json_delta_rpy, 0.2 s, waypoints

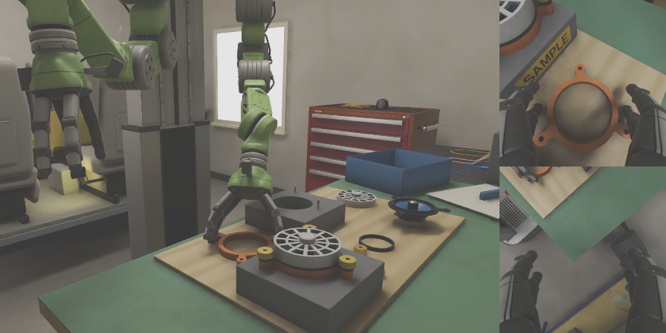R 357 -503 233, 15 2 -99, 78 -61 11, 126, tips 18 -74 147, 18 74 147, -18 74 147, -18 -74 147. L 440 -225 39, 32 -51 -80, -85 -53 0, 126, tips 18 71 147, 18 -71 147, -18 -71 147, -18 71 147. Base. Camera 907 -726 351, -65 72 -23, 74 67 1

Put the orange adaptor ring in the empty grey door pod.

{"right": {"position": {"x": 0.6, "y": -0.3, "z": 0.0}, "rotation": {"roll": 0.2, "pitch": -0.1, "yaw": 0.3}}, "left": {"position": {"x": -0.5, "y": 0.9, "z": -2.3}, "grip": 0.80, "thumb": {"thumb_x": 0.0, "thumb_y": -17.0, "thumb_z": 2.2}, "index": {"index_x": 0.0, "index_y": 23.3, "index_z": 2.7}, "middle": {"middle_x": 0.0, "middle_y": 23.3, "middle_z": 2.7}, "ring": {"ring_x": 0.0, "ring_y": -22.8, "ring_z": 2.7}}}
